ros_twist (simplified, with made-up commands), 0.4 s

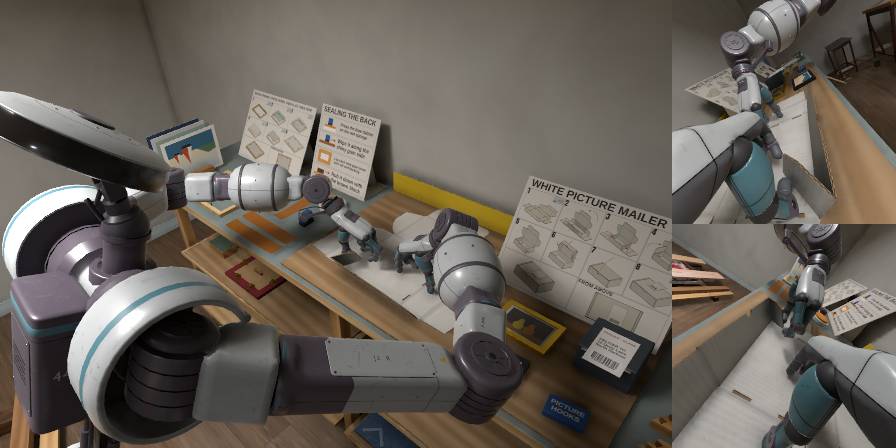R 759 -53 30, 1 0 -100, 7 100 0, 68, tips 21 -2 153, 21 118 154, 8 54 93. L 711 102 43, 5 -13 -99, -30 94 -14, 21, tips 24 -30 133, 25 -87 135, 8 -55 93. Base. Camera -41 -705 938, 52 64 -57, 73 -68 -9

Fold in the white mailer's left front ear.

right_twist: {linear: {x: 0.009, y: 0.005, z: 0.050}, angular: {x: -0.14, y: -0.01, z: 0.00}}
right_gripper: {position: 0.065}
right_thumb: {thumb_x: 0.000, thumb_y: 0.000, thumb_z: 0.000}
right_index: {index_x: 0.000, index_y: 0.000, index_z: 0.000}
right_middle: {middle_x: 0.000, middle_y: 0.000, middle_z: 0.000}
left_twist: {linear: {x: 0.000, y: 0.000, z: 0.000}, angular: {x: 0.00, y: 0.00, z: 0.00}}
left_gripper: {position: 0.021}
left_thumb: {thumb_x: 0.000, thumb_y: 0.000, thumb_z: 0.000}
left_index: {index_x: 0.000, index_y: 0.000, index_z: 0.000}
left_middle: {middle_x: 0.000, middle_y: 0.000, middle_z: 0.000}
cmd_vel: {linear: {x: 0.000, y: 0.000}, angular: {z: 0.000}}
